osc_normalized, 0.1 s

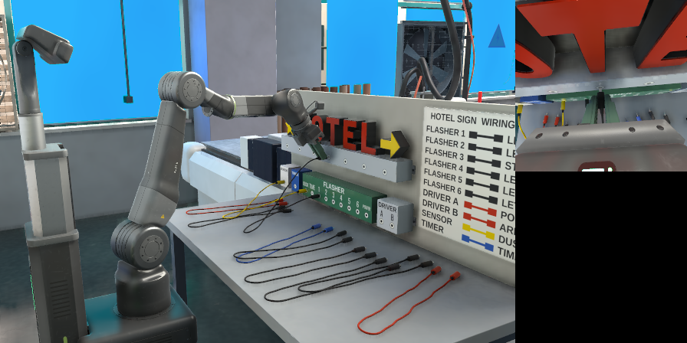R 705 93 1080, 57 0 -82, -1 -100 0, 12. Base. Camera -210 -1261 1383, 44 87 -21, 89 -45 -2

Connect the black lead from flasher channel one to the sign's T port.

[0.027, -0.003, 0.001, -0.003, -0.016, 0.000, 1.00, 0.000, 0.000, 0.000]
